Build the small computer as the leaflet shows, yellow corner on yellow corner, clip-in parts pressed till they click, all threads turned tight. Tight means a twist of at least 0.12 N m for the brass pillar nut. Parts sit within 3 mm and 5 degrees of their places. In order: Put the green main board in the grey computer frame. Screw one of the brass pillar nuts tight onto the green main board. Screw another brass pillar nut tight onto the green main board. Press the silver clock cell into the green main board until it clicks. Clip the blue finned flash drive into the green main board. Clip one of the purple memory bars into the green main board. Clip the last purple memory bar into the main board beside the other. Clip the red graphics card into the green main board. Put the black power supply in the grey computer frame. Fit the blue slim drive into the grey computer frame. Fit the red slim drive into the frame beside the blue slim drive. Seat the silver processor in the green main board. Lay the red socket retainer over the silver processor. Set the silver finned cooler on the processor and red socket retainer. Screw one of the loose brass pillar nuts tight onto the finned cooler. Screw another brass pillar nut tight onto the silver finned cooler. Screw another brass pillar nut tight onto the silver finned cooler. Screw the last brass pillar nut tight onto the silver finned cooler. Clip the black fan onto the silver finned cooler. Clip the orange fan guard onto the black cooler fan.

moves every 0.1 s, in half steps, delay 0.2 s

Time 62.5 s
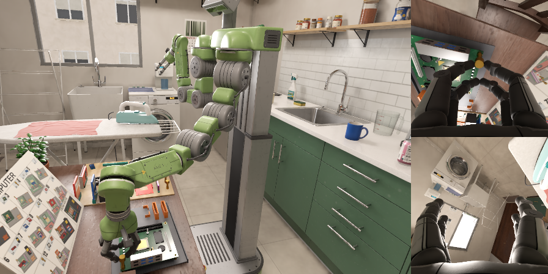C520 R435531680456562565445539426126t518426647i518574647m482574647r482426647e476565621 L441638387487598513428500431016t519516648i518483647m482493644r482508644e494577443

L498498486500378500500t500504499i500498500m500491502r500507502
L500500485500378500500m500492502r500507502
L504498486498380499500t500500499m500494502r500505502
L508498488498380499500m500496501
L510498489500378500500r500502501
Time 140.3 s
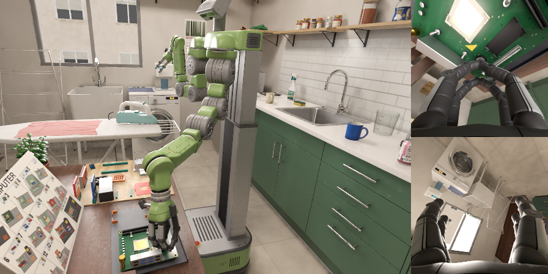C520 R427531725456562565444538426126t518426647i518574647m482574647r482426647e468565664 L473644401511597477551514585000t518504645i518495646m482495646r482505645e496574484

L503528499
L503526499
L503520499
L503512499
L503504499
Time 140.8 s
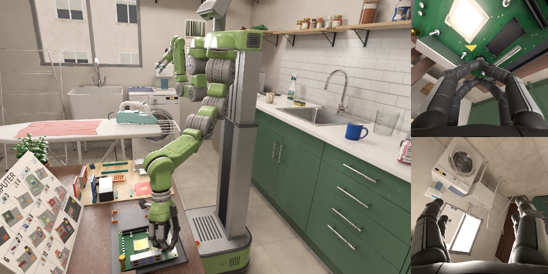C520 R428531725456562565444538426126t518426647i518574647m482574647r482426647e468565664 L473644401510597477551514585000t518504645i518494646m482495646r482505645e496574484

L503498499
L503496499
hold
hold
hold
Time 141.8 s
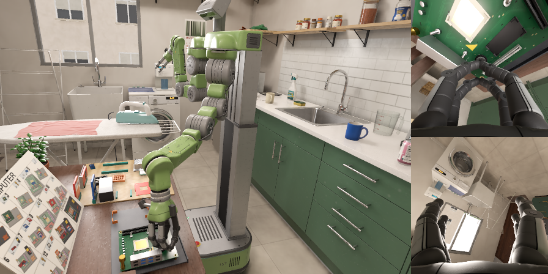C520 R427531724456562565444539426126t518426647i518574647m482574647r482426647e468565664 L473644400512597478551513585000t518505646i518495647m482495646r482505646e496573484

L496430509t500515501i500485501m500485501r500515501e499486506
L484414521502502501500i500486502
L470406537504504500500t500506501m500491501r500509501
L456412552504506500500
L444420564504506500500i500499500r500501500
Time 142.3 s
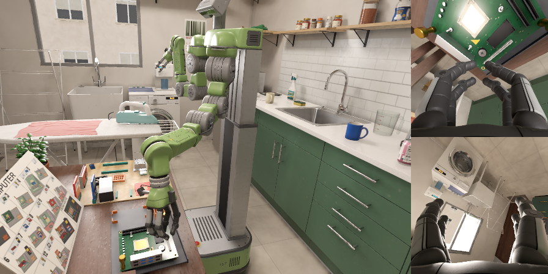C520 R427530724456562565444539426126t518426647i518574647m482574647r482426647e468565664 L471630402511597478551514585018t518518646i518484647m482484647r482517646e496569486

L439432573504508500500r500499500
L436440576507508499500m500501500
L432448579507508499500t500499500i500501499
L429454582507508499500
L428460583508510502500i500501500
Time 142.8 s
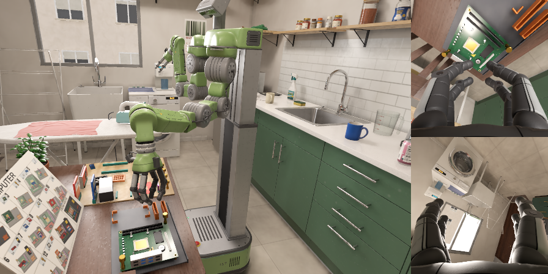C520 R427531724456562565444539426126t518426647i518574647m482574647r482426647e468565664 L455610420510598480557511581023t518519647i518481647m482481647r482519646e491561497

L427466585508510502500
L425470586508510502500
L425474586506508501500
L425476586506508501500
L425480586508510502500e466488522
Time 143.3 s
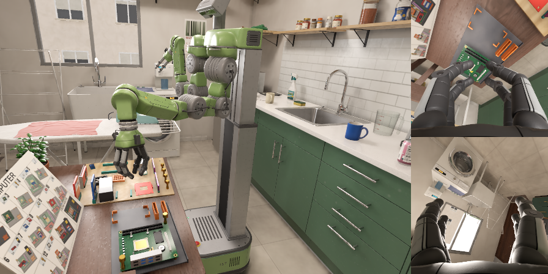C520 R427531724456562565444539426126t518426647i518574647m482574647r482426647e468565664 L436600442507598484564508576021t518518647i518482647m482481647r482519646e485555505

L425484586508510502500e462492520
L425490586506510501500e461490522
L425492586506510501500e461484522
L426494587507510503500
L426496587507510503500
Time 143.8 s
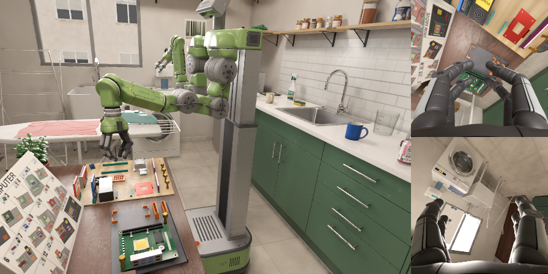C520 R427531724456562565445539426126t518426647i518574647m482574647r482426647e468565664 L418597462506599488570504572021t518518647i518482647m482481647r482519646e478552509

L426498587505510503500e454490523
L425498586505510503500e450496523
L425500586507510503500e449492525
Re499500497 L425498586507510503500e449486525
L425498586505510504500
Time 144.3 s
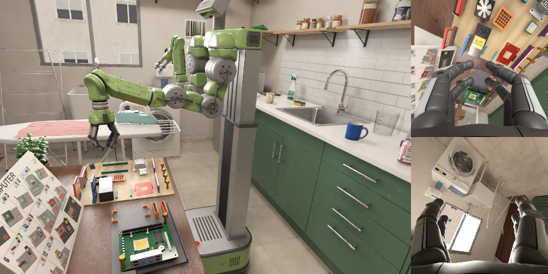C520 R427531724456562565445539426126t518426647i518574647m482574647r482426647e468565664 L398596485505600492576502565021t518518647i518482647m482481647r482519646e466549516

L425498584505510504500
L427500585506510505500
L429502582506508505500
L433508577506508505500
L445514561505508504500
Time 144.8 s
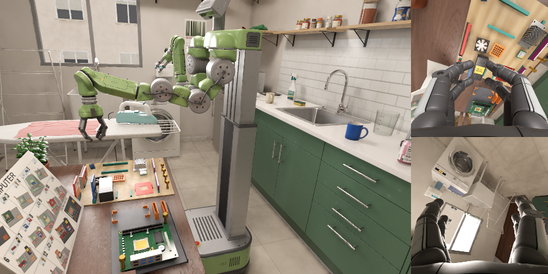C520 R427531724456562565445539426126t518426647i518574647m482574647r482426647e468565664 L376596510502600497582500558021t518518647i518482647m482481647r482519646e449542524

L463524542503506504500
L479522521
L493512506
L501502498
L504498497501500503500
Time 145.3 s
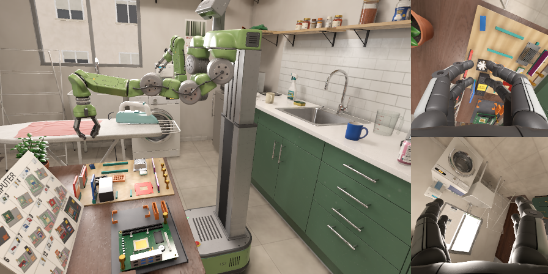C520 R427531724456562565445539426126t518426647i518574647m482574647r482426647e468565664 L365601523501600500584499554021t518518647i518482647m482481647r482519646e441539528

hold
hold
B501496500
B502486500
B504472500
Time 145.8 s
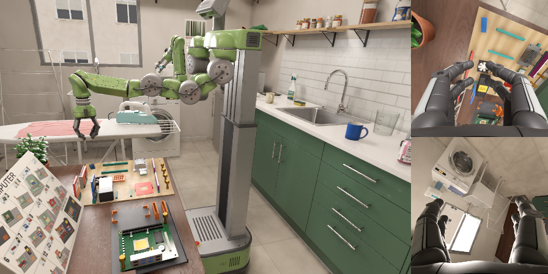C520 R427531724456562565444539426126t518426647i518574647m482574647r482426647e468565664 L364601522500600500584500554021t518518647i518482647m482481647r482519646e442539528

B506461500
B507456500
B507459499
B505469499
B503484500
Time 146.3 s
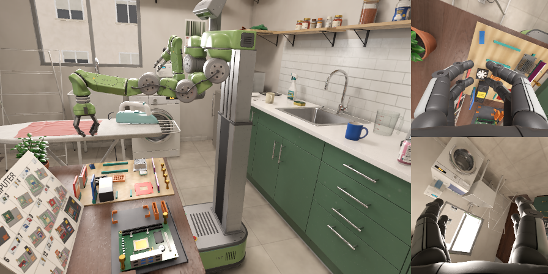C520 R420531740456562565445539426126t518426647i518574647m482574647r482426647e460565681 L357601538500600500584500554021t518518647i518482647m482481647r482519646e434539546

hold
L512498484
hold
hold
hold
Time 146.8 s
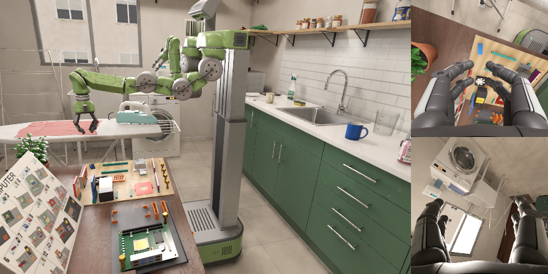C520 R418530744456562566444539426126t518426647i518574647m482574647r482426647e459564684 L355601543500600500584500554021t518518647i518482647m482481647r482519646e432540549

hold
hold
hold
hold
hold
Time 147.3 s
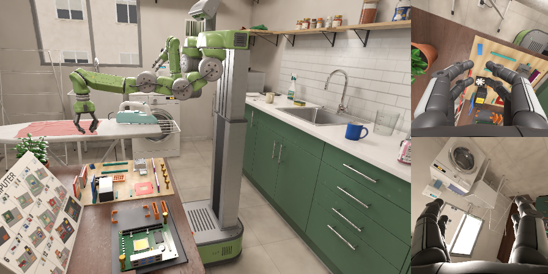C520 R417531746457562565445538426126t518426647i518574647m482574647r482426647e459565685 L354601544500600500584500554021t518518647i518482647m482481647r482519646e432540549

R502500501 L502500501
R501510503e497510501 L503508503e497508501
R502522501e498522499 L504520502e498520499
R503534499e498534499 L504534500e498534499
R503542497e498544499 L503544497e498542499
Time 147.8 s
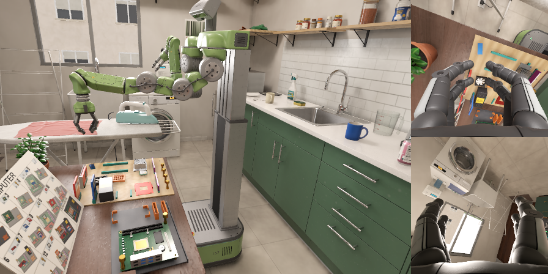C520 R418531745456562565444539426126t518426647i518574647m482574647r482426647e458565685 L355602543500600500584500554021t518518647i518482647m482481647r482519646e432540549

R503552497e499556497 L503554497e498550499
R503552497e498554499 L503552497e498550499
R503550499e498552499 L503548499e497548501
R503544499e498546499 L503544499e497546501
R503542499e498544499 L503544499e497544501
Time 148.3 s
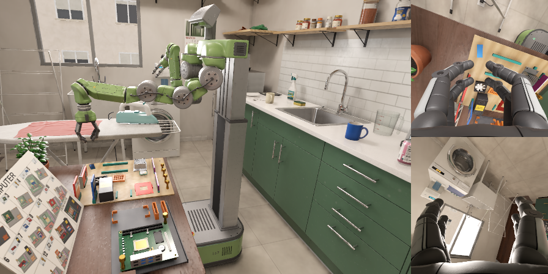C520 R418544745456562565444539426126t518426647i518574647m482574647r482426647e459577684 L355614543500600500584500554021t518518647i518482647m482481647r482519646e432551549

R503540497e498542499 L503540499e498542499
R503542497e498544499 L503540497e498542499
R503542497e497544501 L503542499e498544499
R503542499e497544501 L503544499e498546499
R503542499e498544499 L503542499e497544501
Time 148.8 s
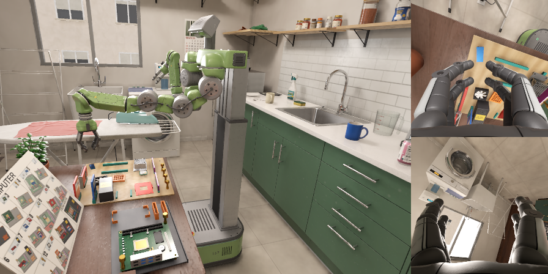C520 R418555745456562565444539426126t518426647i518574647m482574647r482426647e459589684 L355625544500600500584500554021t518518647i518482647m482481647r482519646e432563549

R503542499e498544499 L503542499e498542499
R503538497e498542499 L503538499e498540499
R503530499e495534502 L503530499e497536501
R503518499e495520502 L503516499e497524501
Re498508499
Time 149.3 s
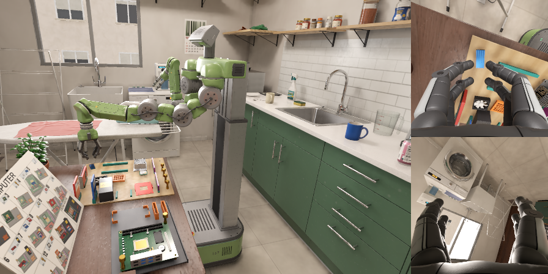C520 R418567745456562565444539426126t518426647i518574647m482574647r482426647e459601684 L355637544500600500584500554021t518518647i518482647m482481647r482519646e432575549

Re498502499 Le497502501
hold
hold
hold
L504518502
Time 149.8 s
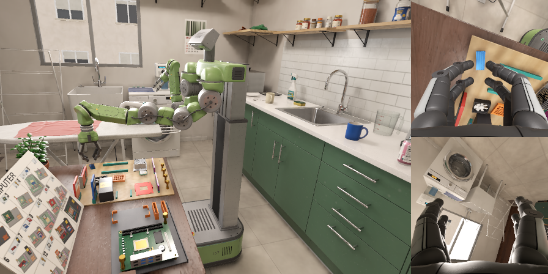C520 R418569745456562565444539426126t518426647i518574647m482574647r482426647e458603685 L355639544500600500584500554021t518518647i518482647m482481647r482519646e432578549

L504534506e500530504
L506542507e502536505
L503538503
L503530499
L503520499
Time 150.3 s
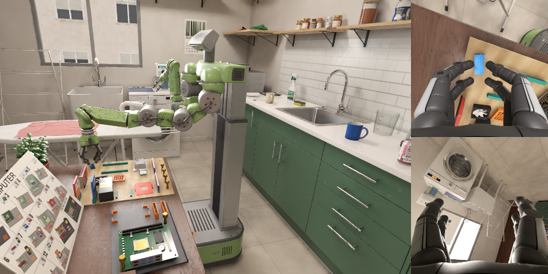C520 R418569745456562565444539426126t518426647i518574647m482574647r482426647e458603685 L355646545500600500584500554021t518518647i518482647m482481647r482519646e432584550

L503510499
hold
hold
hold
hold
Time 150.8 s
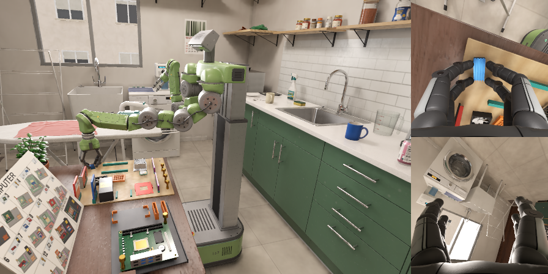C520 R418569745456562565444539426126t518426647i518574647m482574647r482426647e458603685 L355650545500600500584500554021t518518647i518482647m482481647r482519646e432585550

hold
L505498498
hold
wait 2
Lt500495500i500505500m500505500r500496500
hold
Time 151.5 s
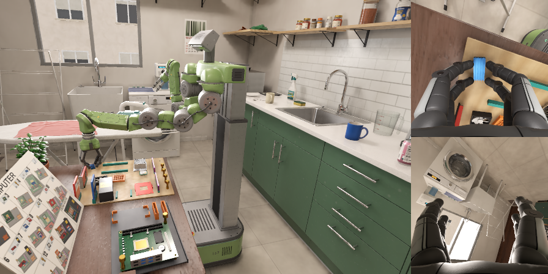C520 R418569745456562565444539426126t518426647i518574647m482574647r482426647e458603685 L355649545500600500584500554021t518518647i518482647m482481647r482519646e432585550

Lt500495500i500506500m500505500r500496500
Lt500501499i500500499m500500499r500499500
Lt500493497i500511496m500510496r500492497
hold
Lm500509497
Lm500506498r500494498
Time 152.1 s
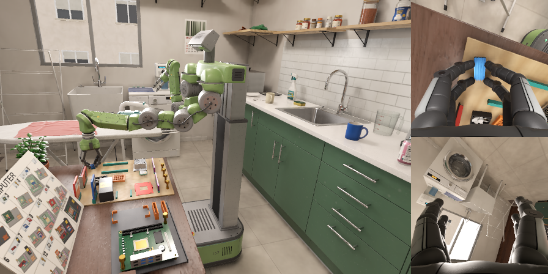C520 R418569745456562565444539426126t518426647i518574647m482574647r482426647e458603685 L355649545500600500584500554016t518516646i518484647m482484646r482516646e432585550

Lt500497499i500508497m500507497r500492497
Lt500496499i500509497m500509497r500491497
Lt500495498i500510496m500510496r500490496
L504494500t500494498i500512495m500511496r500488496
L504482500t500493497i500513494m500512495r500487495
L503476499t500492496i500514493m500514494r500486494
Lt500491496i500515493m500515493r500484493
Lt500490495i500516492m500516492r500483492
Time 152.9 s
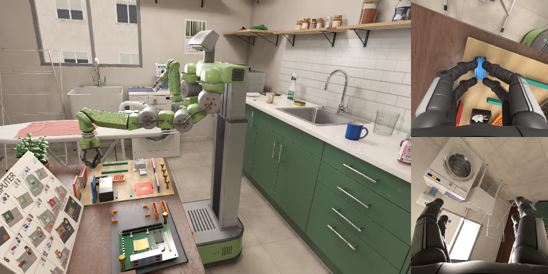C520 R417569745456562565444539426126t518426647i518574647m482574647r482426647e458603685 L355647545500600500584500554007t518511645i518489646m482489645r482514646e432584550

Lt500489495i500517492m500517492r500482492
Lt500488494i500519490m500518491r500480490
R503494499e499496497 L503494499t500487494i500520490m500519490r500479490e498498499
R503484499e499486497 L503484499t500486493i500521489m500521489r500478489e498488499
R503470497e499472497 L503470499i500522488m500522489r500477488e498476499
R505456498e498460499 L503456499t500485492i500523487m500523488r500475487e498464499
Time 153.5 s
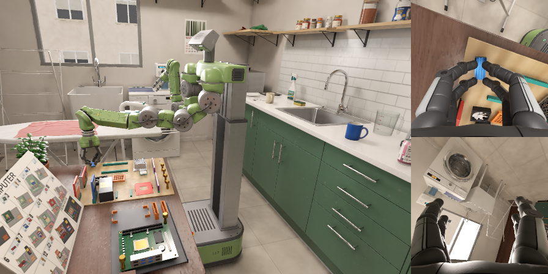C520 R417568745456562565444539426126t518426647i518574647m482574647r482426647e458602685 L355645545500600500584500554006t518511645i518489646m482489645r482514646e432583550

R505450498e497452501 L503448499t500484492i500524487m500524487r500474487e498456499
R503450499e497452501 L504450500t500483491i500525486m500525486r500473486e498452499
R501452498e498454499 L504452500e498450499
R503454499e498456499 L503456499e498452499
R503456497e498458499 L503456499e498456499
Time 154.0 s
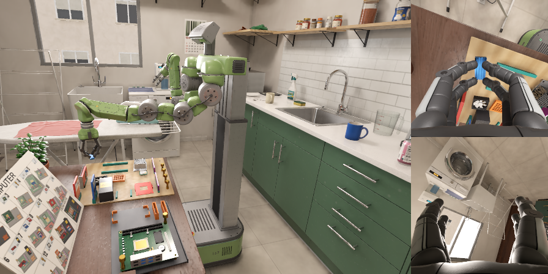C520 R418556745456562565444539426126t518426647i518574647m482574647r482426647e458590685 L355633545500600500584500554006t518511645i518489646m482489645r482514646e432572550

R503456497e498458499 L503458497e498458499
R503454499e498458499 L503456497e498456499
R503454499e498456499 L503454499e498454499
R503456499e498458499 L504454500e497454501
R503456497e498458499 L504456500e497456501
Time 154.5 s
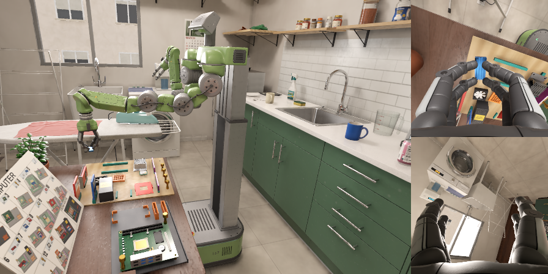C520 R417545745456562565444539426126t518426647i518574647m482574647r482426647e458579685 L355622544500600500584500554006t518511645i518489646m482489645r482514646e432560550

R503460497e498464499 L503462499e498460499
R503472497e501474498 L503474499e498466499
R503488499 Le498482499
Re500498500 Le500494500
hold
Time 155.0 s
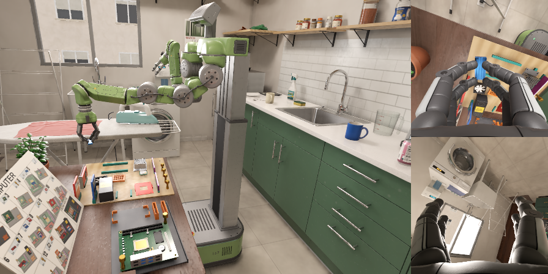C520 R418537745456562565444539426126t518426647i518574647m482574647r482426647e459571684 L355614545500600500584500554006t518511645i518489646m482489645r482514646e432552550

hold
L503496497
L507494494
L519484478
L532476460500502500500
L549480437500504500500
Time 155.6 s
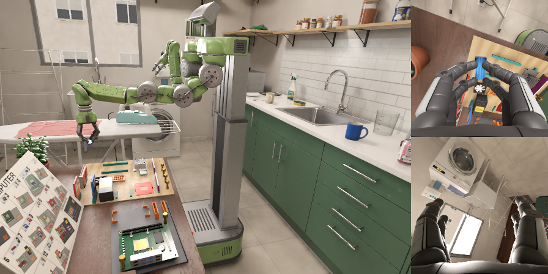C520 R417537745456562565444539426126t518426647i518574647m482574647r482426647e459571684 L356614544500600500584500554006t518511645i518489646m482489645r482514646e434552549

L560488422500506500500e543530465
L567494412e546532462
L568498410501506498500e546526462
L569500409501506498500e545522464
L569500409501506498500e543520465
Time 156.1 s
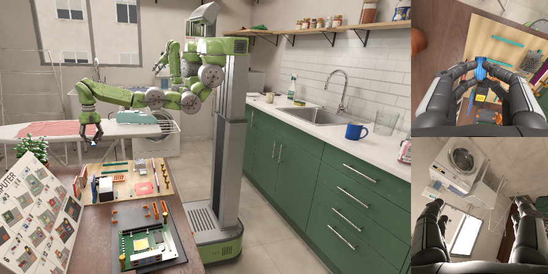C520 R418537745456562565444539426126t518426647i518574647m482574647r482426647e459571684 L369610526499600500586501551006t518511645i518489646m482489645r482514646e446559541

L569500409499506497500e540518466
L571500409499506497500e536516466
L570500411501506498500e538514467
L568500410500506500500e536512466
L566504410498506499500e533510467
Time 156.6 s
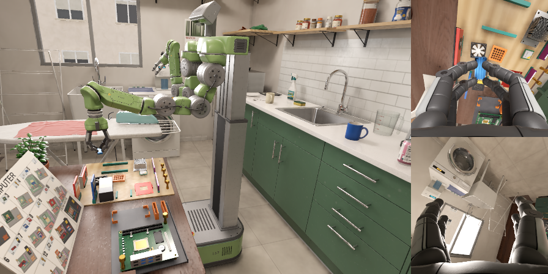C520 R418537745456562565444539426126t518426647i518574647m482574647r482426647e459571684 L384610505499600500588500547006t518511645i518489646m482489645r482514646e455564534

L568506410499506497500e529512465
Re499500497 L567508412e526514463
L567512412500504500500
L567514412500506500500
L567516412498506499500
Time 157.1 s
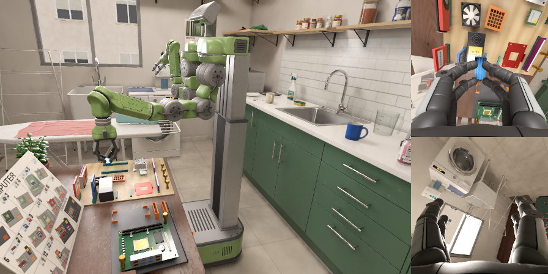C520 R418537745456562565445539426126t518426647i518574647m482574647r482426647e459571684 L403612480500600500591500542006t518511645i518489646m482489645r482514646e465568522

L566518414498506499500
L566524416498506499500
L565530418500504500500
L562536419499504502500
L555542429497504501500
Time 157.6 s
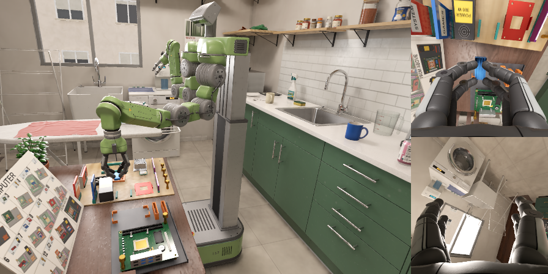C520 R418537745456562565444539426126t518426647i518574647m482574647r482426647e459571684 L420617457500600500593500537006t518511645i518489646m482489645r482514646e471571512

L544548443498504499500
L528548464
L515542483497502501500
L507526494
hold
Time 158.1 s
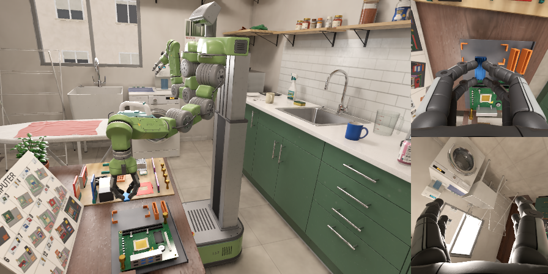C520 R418537745456562565444539426126t518426647i518574647m482574647r482426647e459571684 L431628443500600501594499534006t518511645i518489646m482489645r482514646e474574505

hold
hold
hold
hold
L499498502
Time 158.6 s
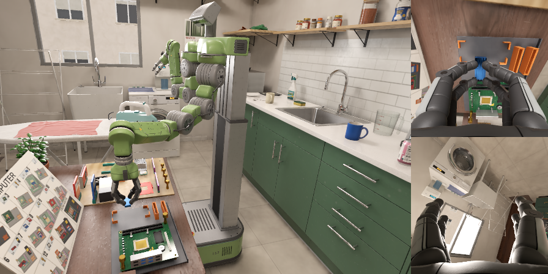C520 R418537745456562565444539426126t518426647i518574647m482574647r482426647e459571684 L431631442500600500594500534006t518511645i518489646m482489645r482514646e475576506

L498498504
hold
hold
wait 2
B495507500
B487519500
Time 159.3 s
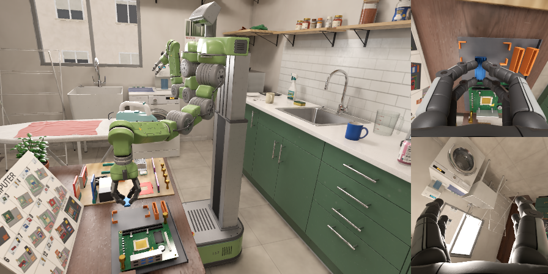C520 R418537745456562565444539426126t518426647i518574647m482574647r482426647e459571684 L431631442500600500594500534006t518511645i518489646m482489645r482514646e474576506

B477532499
B471542499
B466548500
B465550500
B467548500
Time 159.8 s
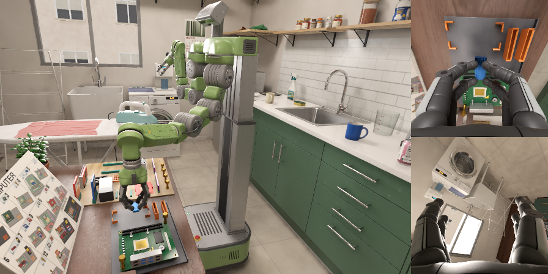C520 R434537732456562565444539427126t518426647i518574647m482574647r482426647e475571671 L447631430500600500594500534006t518511645i518489646m482489645r482514646e490576493

B471542499
B478532500
B486519500
hold
hold
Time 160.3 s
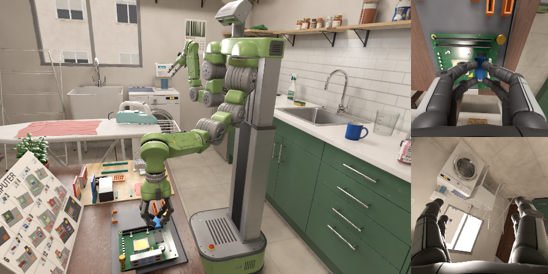C520 R452536717456562566444539427126t518426647i518574647m482574647r482426647e491571658 L464632415499600500594501534006t518511645i518489646m482489645r482514646e506576480

hold
hold
hold
hold
hold
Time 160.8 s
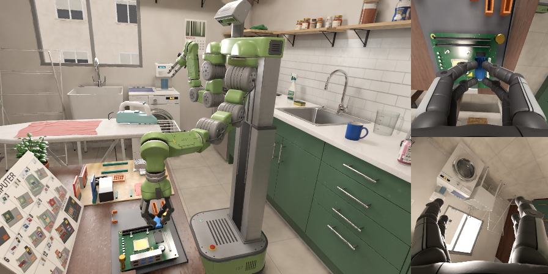C520 R451537718457562565444539426126t518426647i518574647m482574647r482426647e493571657 L464631415500600500594500534006t518511645i518489646m482489645r482514646e508576478

hold
hold
hold
L500516500
L502532496
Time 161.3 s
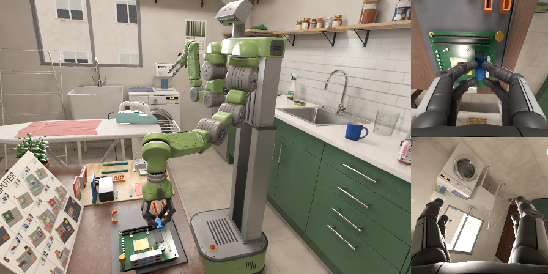C520 R452537717457562565444539426126t518426647i518574647m482574647r482426647e493571657 L464631415500600500594500534006t518511645i518489646m482489645r482514646e508576478

L503540497
L503538499
L501530503
L501520503
L502508501
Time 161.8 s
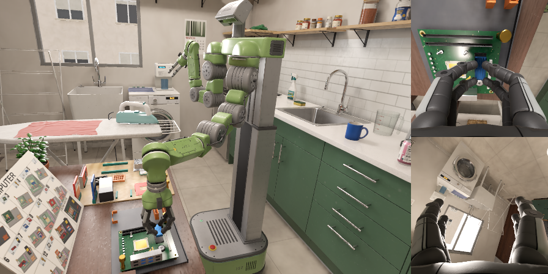C520 R452537717457562565444539426126t518426647i518574647m482574647r482426647e493571657 L464641414500600500594500534006t518511645i518489646m482489645r482514646e508578478

L502504501
hold
hold
hold
hold
hold
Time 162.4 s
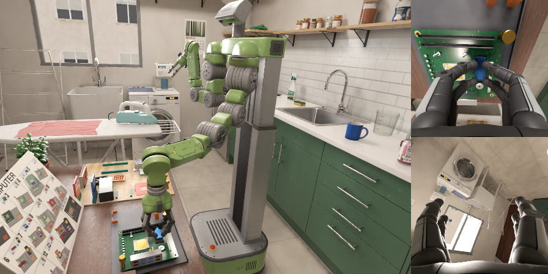C520 R452537717457562565444539426126t518426647i518574647m482574647r482426647e493571657 L464642414500600500594500534006t518511645i518489646m482489645r482514646e508579478

L504498500
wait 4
L500500500
L501502498
L501504498
L502504501500498500500
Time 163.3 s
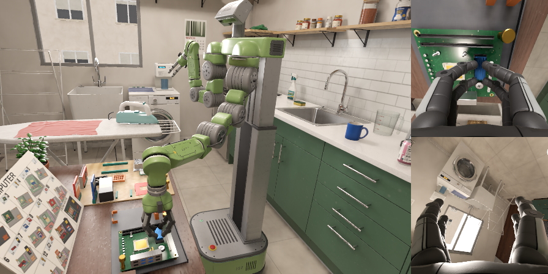C520 R452537717457562565444539426126t518426647i518574647m482574647r482426647e493571657 L464642414500600500594500534006t518511645i518489646m482489645r482514646e508579478

L502508501
hold
L502502501
hold
hold
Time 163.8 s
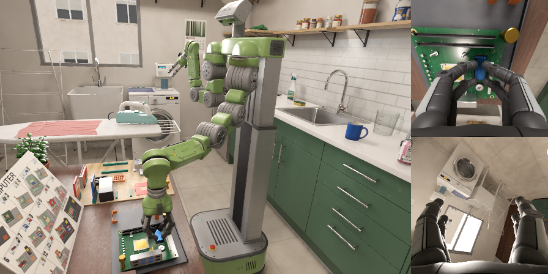C520 R452537717457562565444539426126t518426647i518574647m482574647r482426647e493571657 L464644414500600500594500534006t518511645i518489646m482489645r482514646e508579478

L502502501
L502506501
L502510501
L502514501
L502518501
L502520501
L502522501
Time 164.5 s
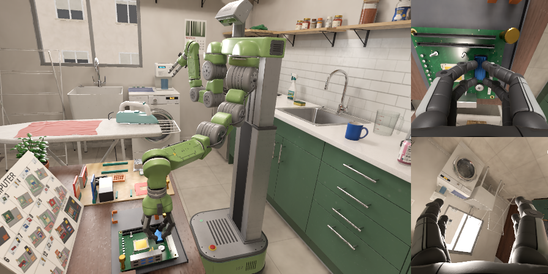C520 R452537718456562565444538426126t518426647i518574647m482574647r482426647e493571657 L464644414500600499594500534006t518511645i518489646m482489645r482514646e508579477

L502520501
L502514501
L502508501
L502502501
L502496501
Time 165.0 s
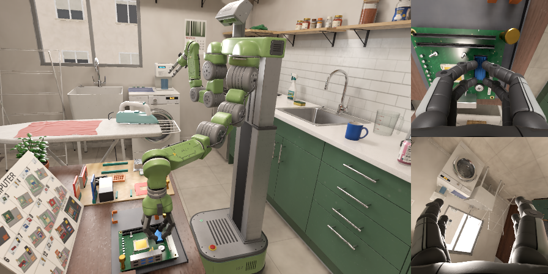C520 R452537718456562565444538426126t518426647i518574647m482574647r482426647e493571657 L464644414500600500594500534006t518511645i518489646m482489645r482514646e508579478

hold
hold
hold
hold
Lt500484492r500474486
